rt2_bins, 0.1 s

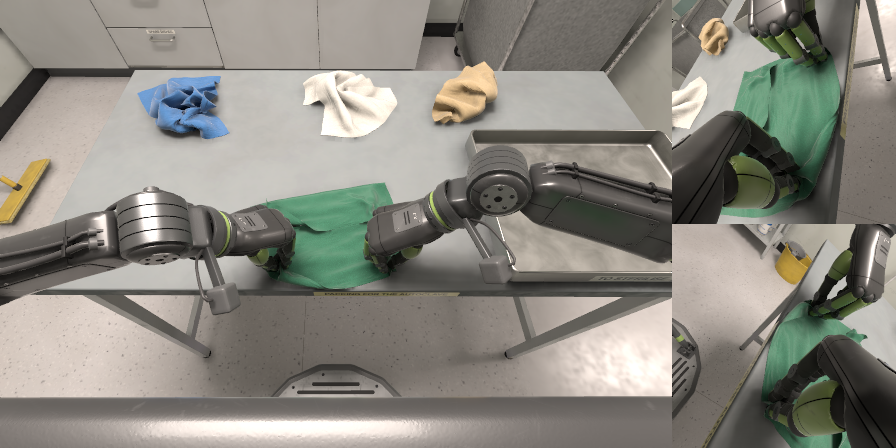R 317 -83 836, 1 0 -100, -3 100 0, 0, tips 14 38 125, 21 50 125, 7 49 126, -10 40 61, -21 40 55. L 319 95 840, 0 -1 -100, -61 79 -1, 0, tips 14 -41 125, 23 -53 126, 6 -48 126, -10 -40 61, -21 -40 55. Base. Head 0 58. Camera 89 0 1326, 53 0 -85, 0 -100 0

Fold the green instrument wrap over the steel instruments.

0 130 128 130 128 128 128 255 128 128 128 128 128 128 128 128 128 128 128 128 127 128 127 129 128 130 128 128 126 255 128 128 128 128 128 128 128 128 128 128 128 128 128 128 127 128 128 128 128 128
